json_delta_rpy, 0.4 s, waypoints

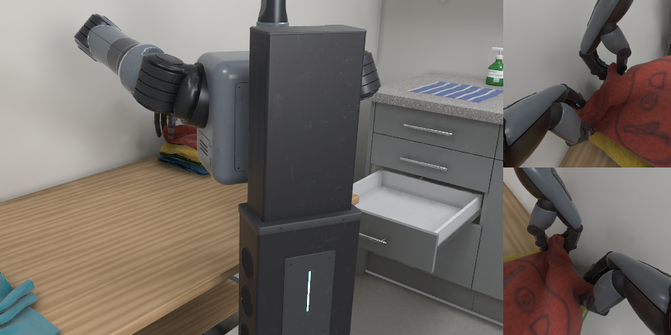R 765 -28 887, 3 3 -100, 67 74 4, 15, tips 16 31 123, 25 62 126, 6 64 126, -14 67 123. L 709 80 877, 5 0 -100, -100 5 -5, 14, tips 18 -36 122, 26 -70 124, 6 -64 125, -14 -67 122. Base. Camera -982 421 1394, 88 -33 -34, -34 -94 2

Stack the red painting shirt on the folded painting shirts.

{"right": {"position": {"x": 1.6, "y": 1.2, "z": 0.7}, "grip": 0.49, "thumb": {"thumb_x": 0.5, "thumb_y": -17.3, "thumb_z": 0.8}, "index": {"index_x": 1.5, "index_y": 16.3, "index_z": -1.0}, "middle": {"middle_x": 0.0, "middle_y": 13.8, "middle_z": -1.0}, "ring": {"ring_x": -0.7, "ring_y": 10.8, "ring_z": -2.6}}, "left": {"position": {"x": 1.6, "y": 1.1, "z": 0.0}, "grip": 0.49, "thumb": {"thumb_x": -0.8, "thumb_y": 21.9, "thumb_z": 1.3}, "index": {"index_x": 0.7, "index_y": -9.1, "index_z": 0.7}, "middle": {"middle_x": 0.0, "middle_y": -14.2, "middle_z": -1.4}, "ring": {"ring_x": -1.0, "ring_y": -11.0, "ring_z": -1.0}}, "base": {"forward": 0.2, "left": 0.0, "turn_left": -0.1}}
